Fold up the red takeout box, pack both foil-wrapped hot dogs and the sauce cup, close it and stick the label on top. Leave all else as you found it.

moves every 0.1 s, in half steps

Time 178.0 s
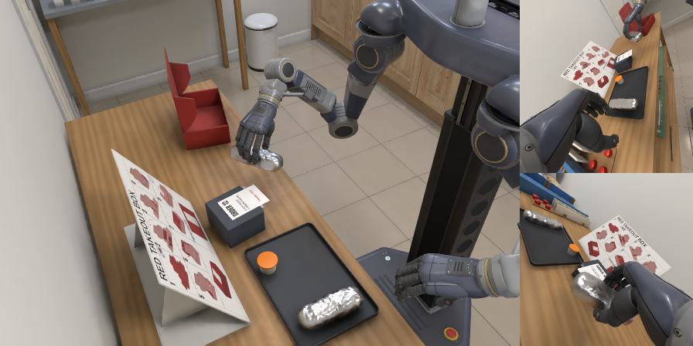C543 R487697480482595473456468416049t516513624i521577625m504577625r487575622l473574609e553714534 L564684360482598509588521456050t515485625i521421625m504420625r488420622l473418609e651683368

R468500596499532503500
R468500596500532500500e516500509
R468500596500532500500e510496515
R468500596500532500500
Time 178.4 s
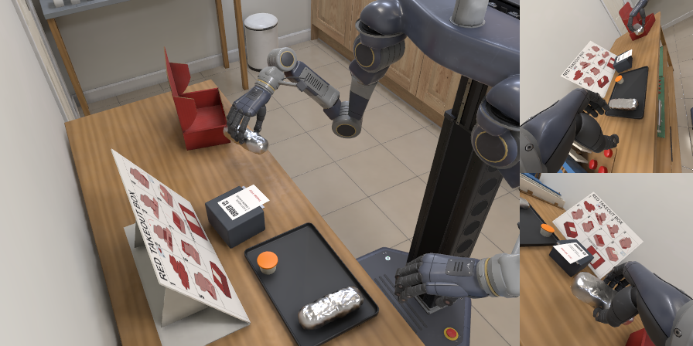C543 R479697501475594477437467430049t516513624i521577625m504577625r487575622l473574609e557714535 L564684360482598509588521456050t515485625i521421625m504420625r488420622l473418609e651682368

R470502595499530498500
R470502597500530496500
R473502598502530495500
R475502597503530497500
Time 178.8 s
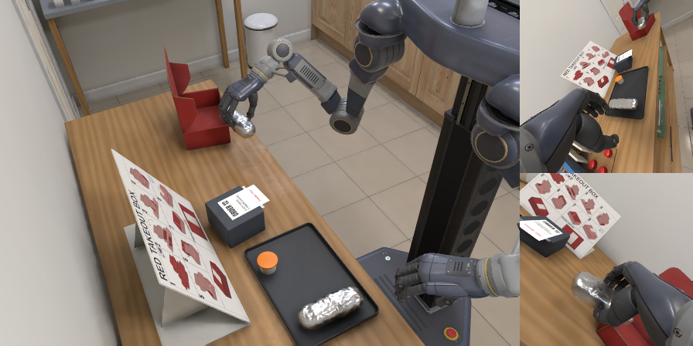C543 R472698523474595484422469446049t516513624i521577625m504577625r487575622l473574609e556712539 L564684360482598509588521456050t515485625i521421625m504420625r488420622l473418609e651683368

R473502598503530497500
R468502596501530497500e489484534
R462502591501528497500
R450506583500524500500
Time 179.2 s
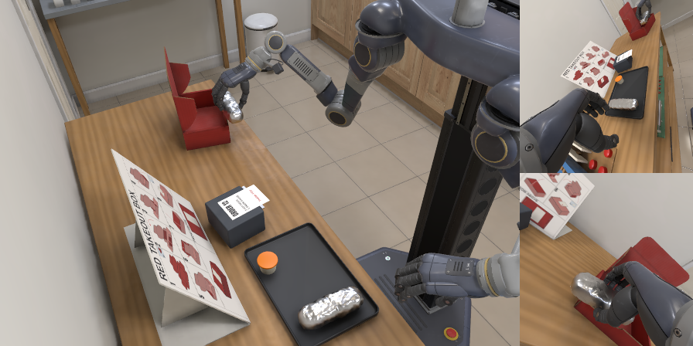C543 R465699541473596490412471462049t516513624i521577625m504577625r487575622l473574609e554709546 L564684360481598509588521456050t515485625i521421625m504420625r488420622l473418609e651683368

R435510572498522505500
R424512559497518510500t499515498r501497500
R418512548498514511500
R424512537498510511500
